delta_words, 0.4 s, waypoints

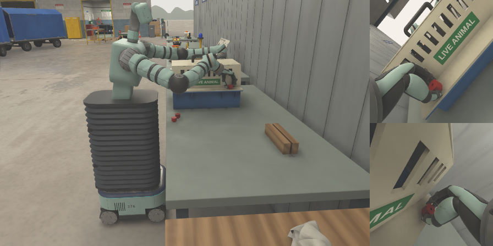R 252 361 1480, 23 97 7, 92 -24 32, 21, tips 12 22 104, 18 55 105, 3 56 106. L 238 362 1815, -1 97 -24, 7 24 97, 21, tips 14 -22 104, 18 -57 106, 3 -54 106. Base. Camera 507, -1 37 93, 100 2 0

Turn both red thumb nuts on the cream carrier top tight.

R left 1 tipaway 0 close 15t502509497i499491497m500493497 L down 1 tipaway 0 close 15t497489497i499511497m500505498 B500500500
